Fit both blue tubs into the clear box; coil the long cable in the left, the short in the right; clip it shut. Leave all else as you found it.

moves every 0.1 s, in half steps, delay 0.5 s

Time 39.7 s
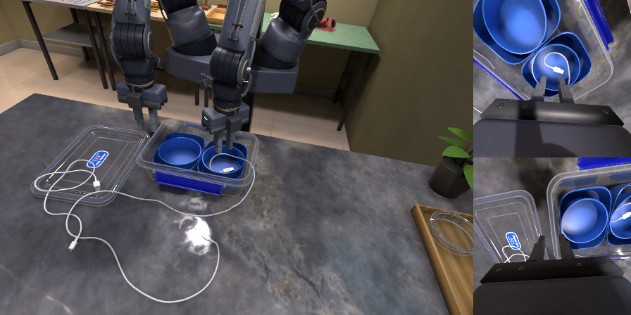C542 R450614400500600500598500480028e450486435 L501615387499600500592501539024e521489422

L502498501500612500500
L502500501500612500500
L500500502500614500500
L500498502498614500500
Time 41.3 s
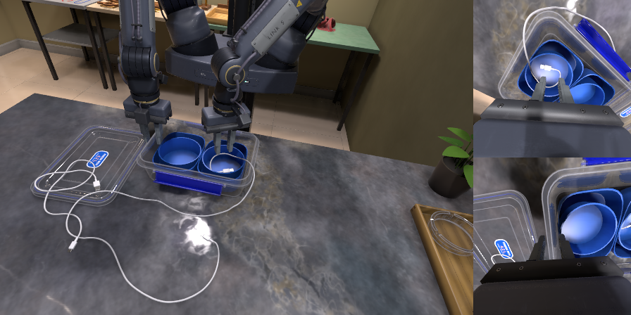C542 R450623400501600500598500480028e450491430 L501617388499600500401499484024e552501403

hold
L500498502
hold
R499500502
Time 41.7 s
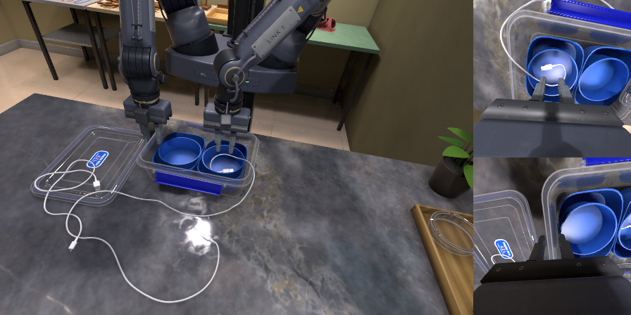C542 R450623400501600500598500480028e450491430 L502618390500600500401500513024e553502403

hold
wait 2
R500498500500500500472 L495518514500500500496
L491538523
L494558518
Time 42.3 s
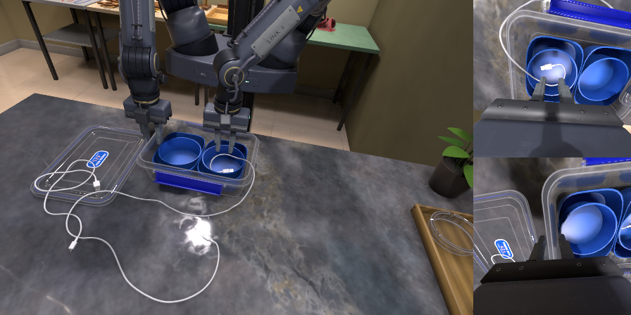C542 R450623400500600500598500480028e450491430 L502618390500600500401500513024e553502403

L497566507
L501566506
L502556510
L502532508
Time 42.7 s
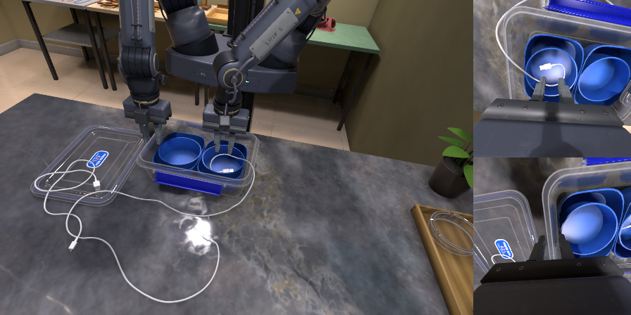C542 R450623400501600500598500480018e449491430 L501623392500600500401500513020e551504402

hold
hold
hold
L500500498500500500530
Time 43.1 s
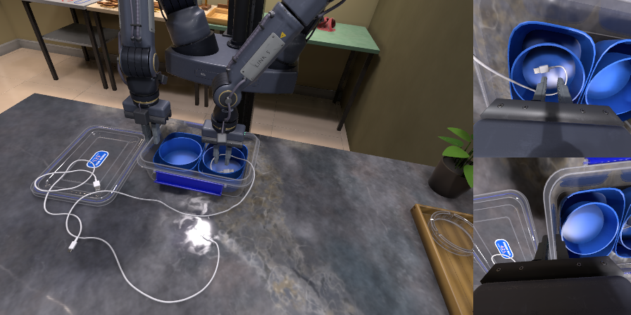C542 R450623400501600500598500480014e449491430 L501636394500600500401500513020e544512398

L501500496500492500500
L503500493500450500500
L504500491500406500500
L504498491500384500500
L502498491500380500500
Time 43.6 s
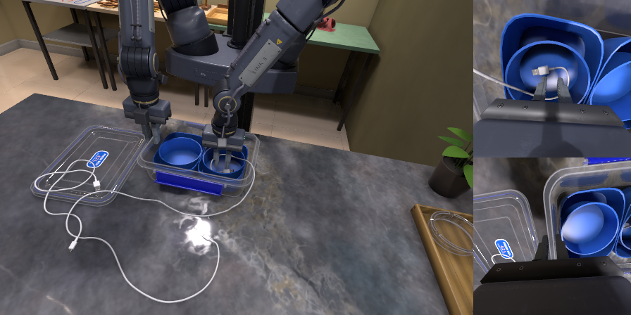C542 R450623400501600500598500480014e449491430 L501638394500600500401500513020e544513398

L502500491500380500500
L503500493500380500500
L501498498500382500500
L500498500500380500500
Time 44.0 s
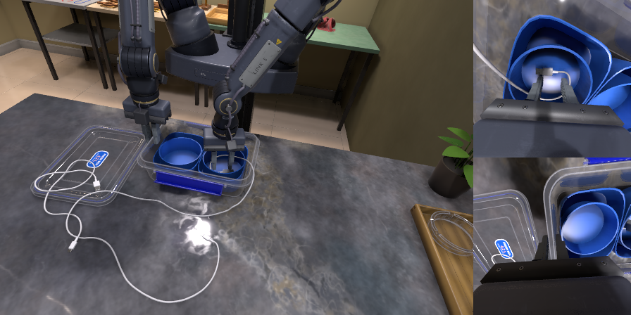C542 R450623400501600500598500480014e449491430 L501638392500600500406500467049e540511400

L500500502500380500500
L502500501500380500500
L502498501500382500500
L500498502500380500500
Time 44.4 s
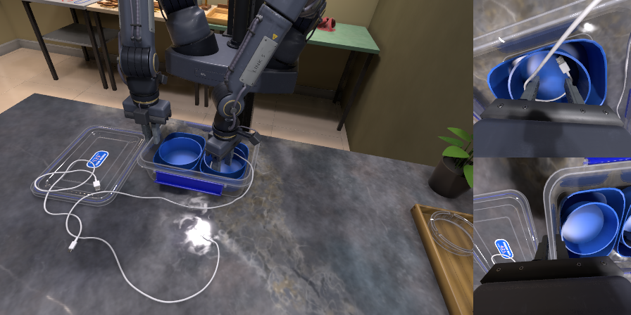C542 R450623400501600500598500480014e449491430 L501638390499600500467500406050e532508403

L500498502500380502500
L500500502500382502500
L500500502502380500500
L500498502502378500500
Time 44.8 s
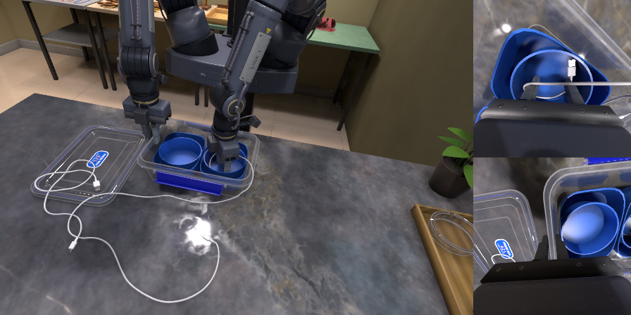C542 R450623400501600500598500480014e449491430 L502638390500600500553500415050e523506408

L500498502500380500500
L500500502500380500500
L500500502500380502500
L500498502500378502500
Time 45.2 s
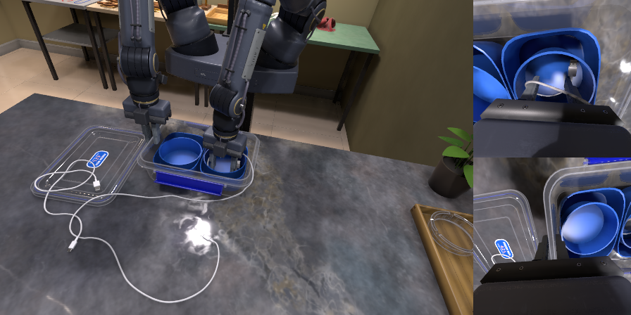C542 R450623400501600500598500480014e449491430 L502638390500600500599500488050e516505412

L500498502500380500500
L499500502500380500500
L499500502500380500500
L502498501500382500500
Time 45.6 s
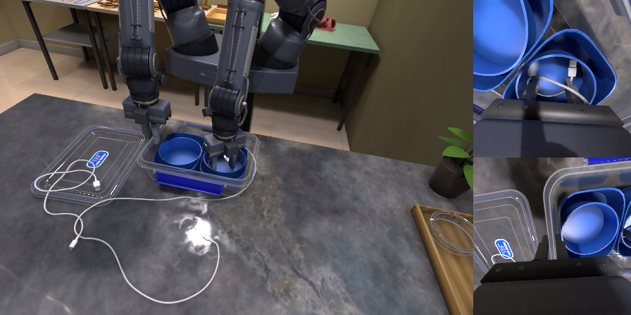C542 R450623400501600500598499480014e450491430 L501638390500600500572500570050e509506416

L500494502500382500500
L500492502500380500500
L500488502500382500500
L500486502500388500500
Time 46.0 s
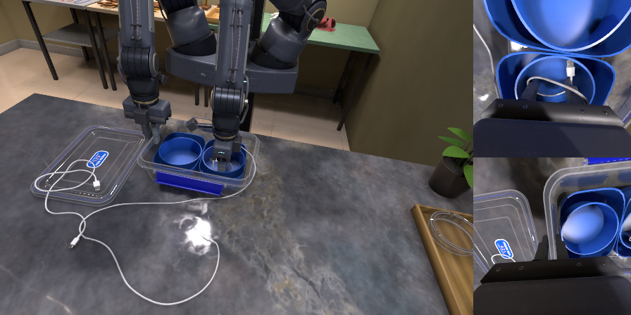C542 R450623400501600500598499480014e449491430 L501638390500600500489500599050e501508422

L500490502500430500500
L502496501500476500500
L502500501
hold
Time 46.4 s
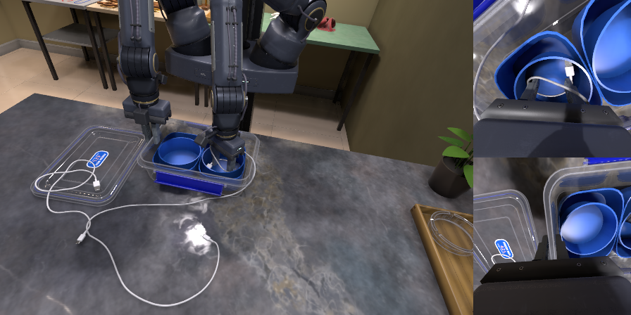C542 R450623400501600500598499480014e449492430 L501637390500600500416500554050e493511430

hold
hold
L502498501500500500490
L502498501500500500490
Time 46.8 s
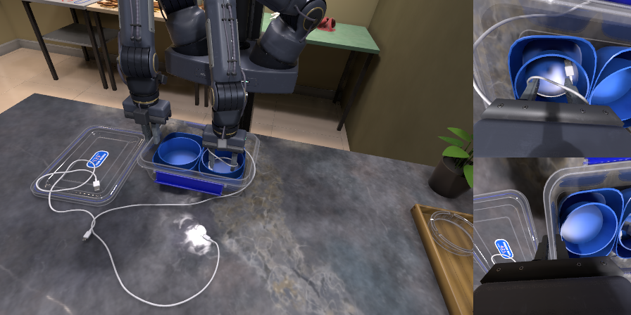C542 R450623400501600500598499480014e449492430 L501635390500600500401500515050e490512433

L500498502500500500490
L500498502500500500490
L500500502500500500490
L502500501500500500480
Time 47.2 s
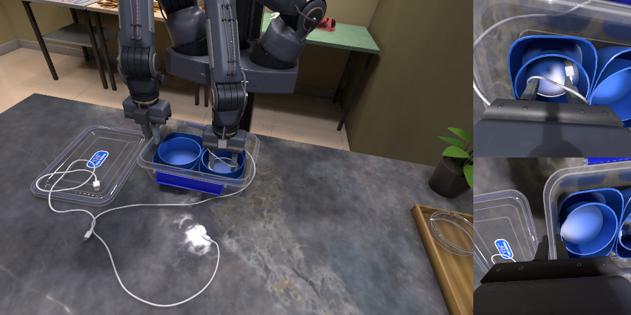C542 R450623400501600500598499480014e449492430 L501635390500600500401500515050e490512433

hold
hold
hold
hold
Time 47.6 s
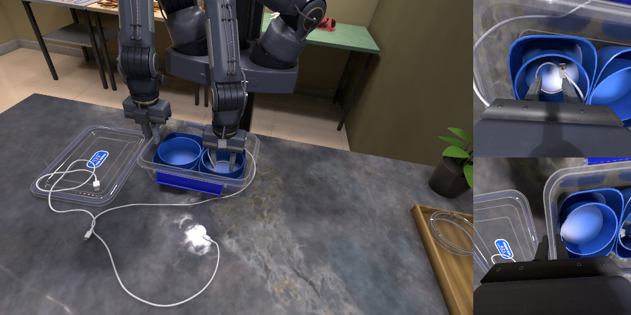C542 R450623400501600500598499480014e449492430 L501635390500600500401500515040e490512433

hold
L500496502
L499490496
L499480488
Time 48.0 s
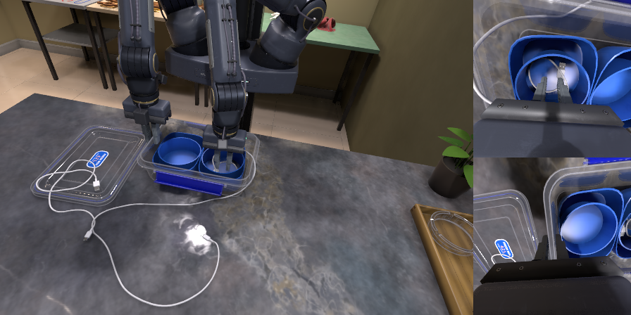C542 R450623400501600500598499480014e449492430 L501635390500600500401500515020e490512433

L499460486
L499436488
L501428494498526500500
L500434498498574500500
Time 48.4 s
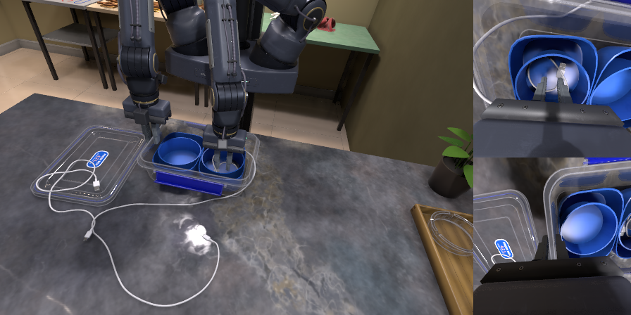C542 R450623400501600500598499480014e449492430 L501635390500600500401500515020e490511433

L500450502500610500500
L502468501500618500500
L502482501500618500500
L502492501500622500500
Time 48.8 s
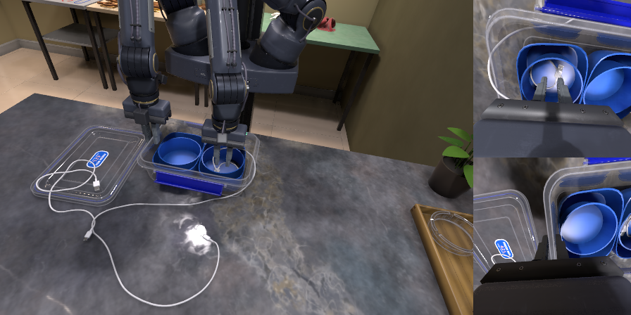C542 R450623400501600500598499480014e449492430 L501625387500600500401500517020e492504437

L500498502500618500500
L500498502498620500500
L500498502498620500500
L500500502500622500500
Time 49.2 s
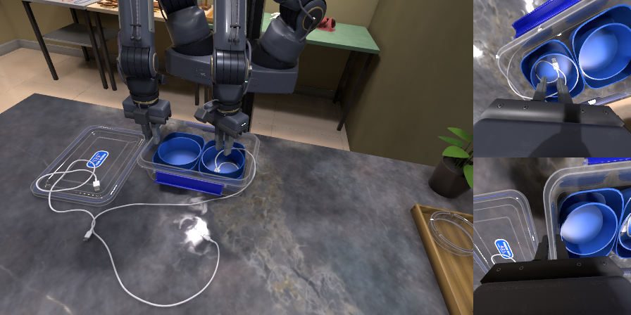C542 R450623400501600500598499480014e449492430 L501616387499600500443500582020e501494434

L500500500500618498500
L502498500500622500500
L502498501500622500500
L502498501500618500500
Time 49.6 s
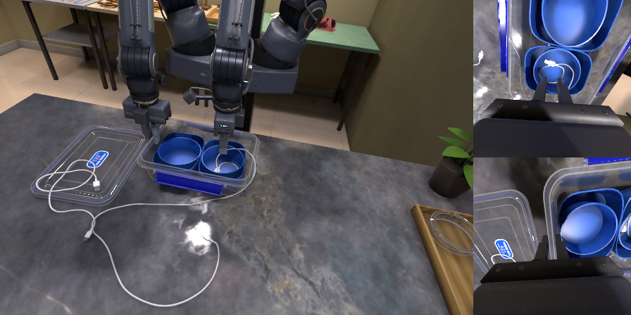C542 R450623400501600500598499480014e449492430 L501615387499600500528501596020e511490429

L501500504500618500500
L500498502500622500500
L500498502498620500500
L500498502498622500500
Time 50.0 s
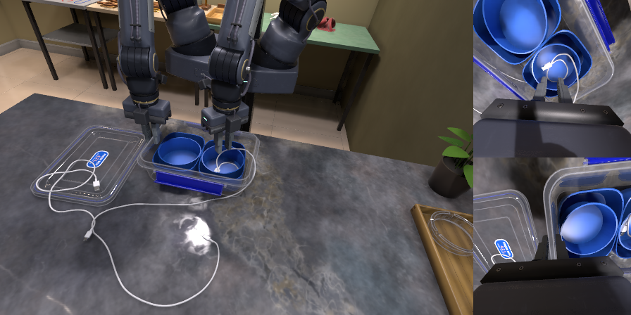C542 R450623400501600500598499480014e449491430 L501615387500600500592500538020e520489423

L500500502500622500500
L502500501500622500500
L502500501500618500500
L500498502498620500500
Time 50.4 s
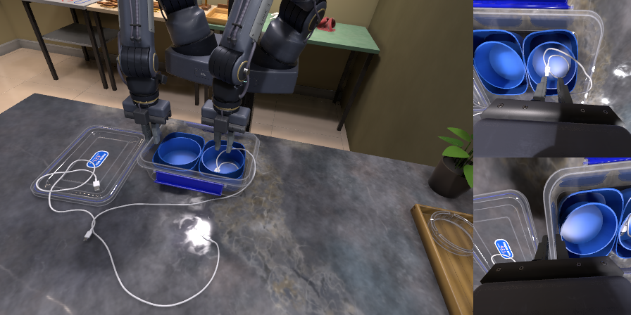C542 R450623400501600500598499480014e449491430 L501615387500600500588500452020e529489417

L500498502498620500500
L500498502500618498500
L500502502500618498500
L500508502500622500500
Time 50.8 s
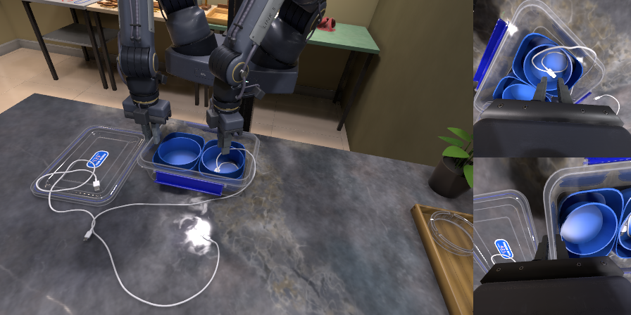C542 R450623400501600500598499480014e449491430 L501615387499600500518500402020e538492412

L500518502500622500500
L500530502500622500500
L501550504500592500500
L501574506499546502500
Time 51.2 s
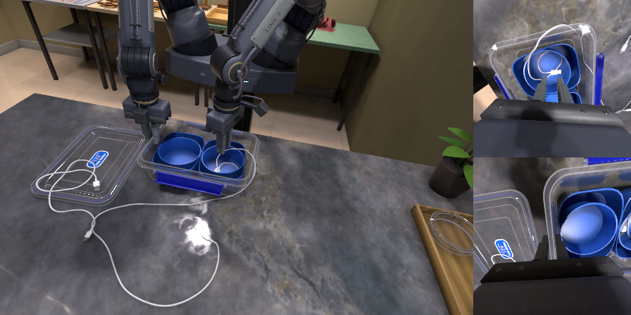C542 R450623400501600500598499480014e449491430 L501615387500600500435500424020e546496407

L502580508499512502500
L503568512
L503546512
L501518506
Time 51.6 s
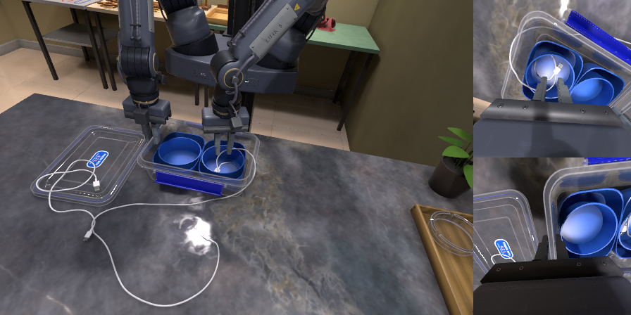C542 R450623400501600500598499480014e449491430 L501620387500600500400500502020e551505401

hold
L503512503
hold
hold
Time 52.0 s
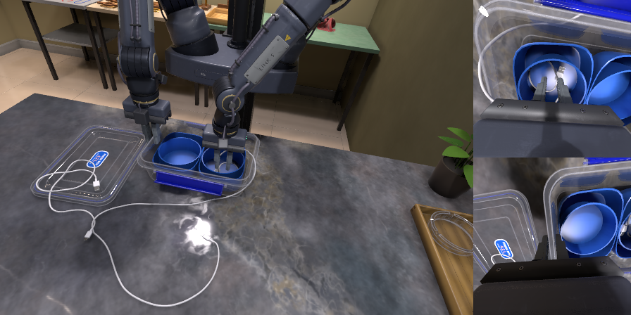C542 R450623400501600500598499480014e449491430 L501636389499600500401499514020e546513398

hold
L503504503501500498535
L503496503501490498500
L503496503501448498500
L503498505500406498500
L501502506500384500500
L501506504500378500500
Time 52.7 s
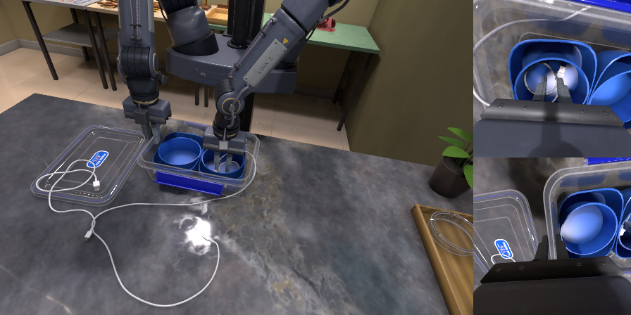C542 R450623400501600500598499480014e449492430 L501636389498600499401498514020e546513398

L501510504502380500500
L503514505502380500500
L505516505501378498500
L505514505503380497500
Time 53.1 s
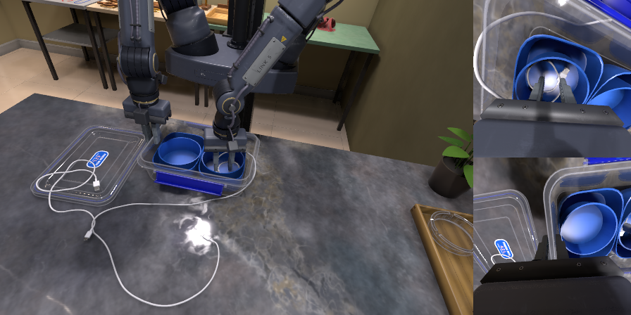C542 R450623400501600500598499480014e449492430 L502635390500600500405499468044e540509400

L507514504506376499500
L508514506506376499500
L508512506506380499500
L508512508506378499500
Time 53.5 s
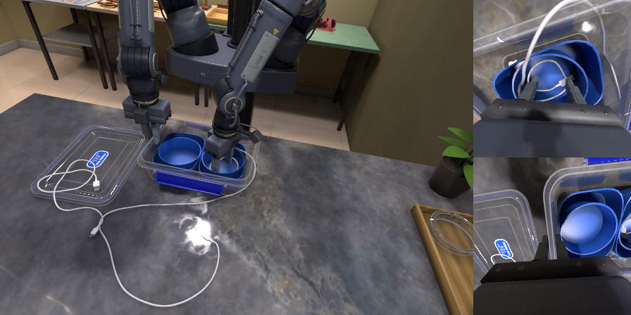C542 R450623400501600500598499480014e449492430 L501636390498600498466498406055e531506405

L503506503504380501500
L504504507504378501500
L502504508504378501500
L502504508504378501500
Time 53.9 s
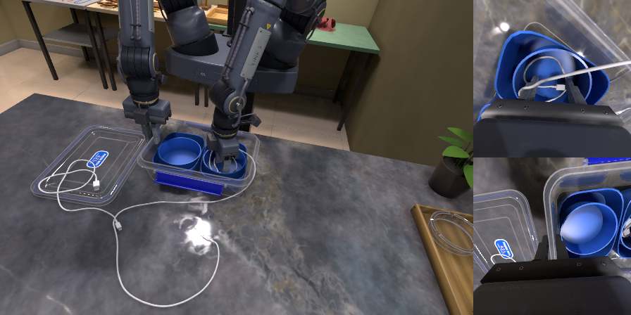C542 R450623400501600500598499480014e449492430 L501636389499600498553499415055e522505409

L502504508502378501500
L500504508502376501500
L498504509502378501500
L497504507500380502500
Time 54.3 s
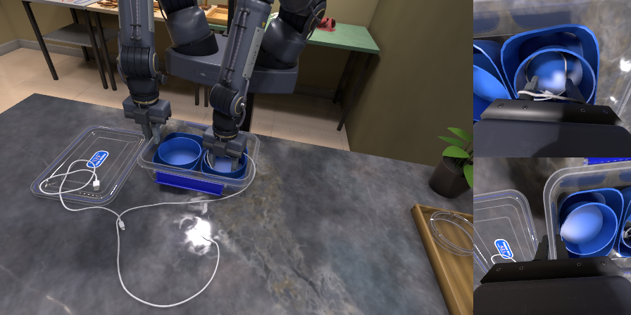C542 R450623400501600500598499480014e449491430 L502637389500600499599500487055e515505413

L499504504500378502500
L499504506500378502500
L497504505500380502500
L495504505500376502500
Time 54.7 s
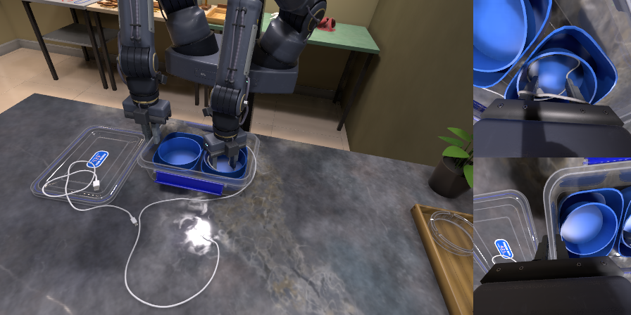C542 R450623400501600500598499481014e449491430 L502637389500600499572500569055e508505418

L495500503499378502500
L496496501499380502500
L500492502500378500500
L500488502500386500500
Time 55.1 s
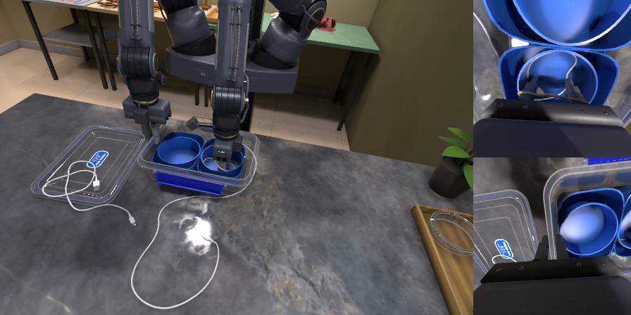C542 R450623400501600500598499481014e449492430 L502637390501600500491500600055e499508424

L499490502498428500500e477512526
Le489506513
L502498501500496500500
L502498501
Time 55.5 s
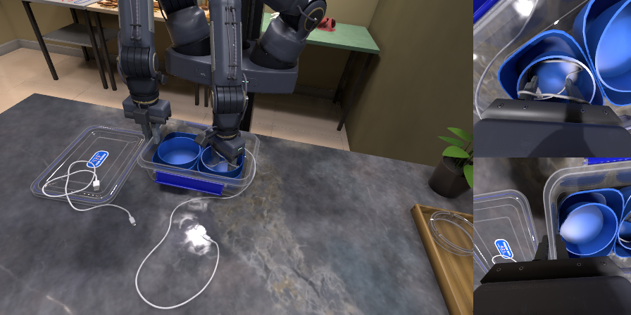C542 R450623400501600500598499481014e449491430 L502637390500600500416500555055e492511431

hold
hold
L500500502
hold
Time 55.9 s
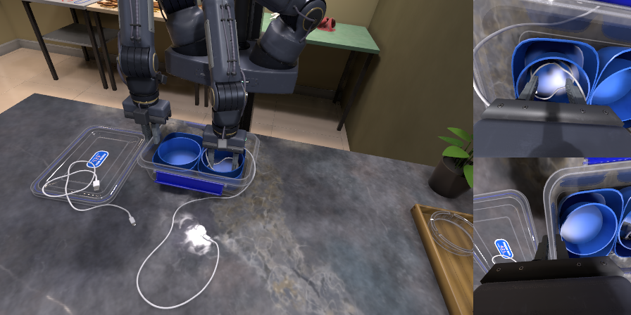C542 R450623400501600500598499481014e449492430 L501635390500600499401500515055e489513434

L500502502
hold
hold
hold
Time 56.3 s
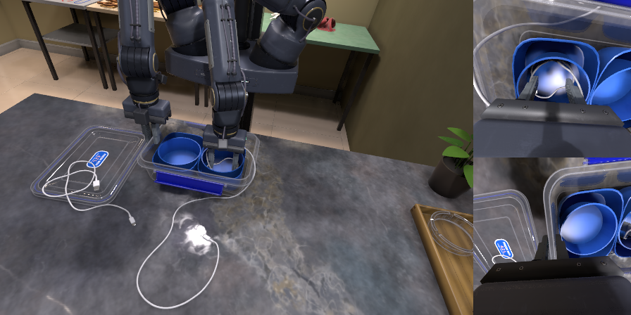C542 R450623400501600500598499481014e449492430 L502635390500600500401500515055e489513434

L502498501500500500490
L502498501500500500490
L502498501500500500490
hold
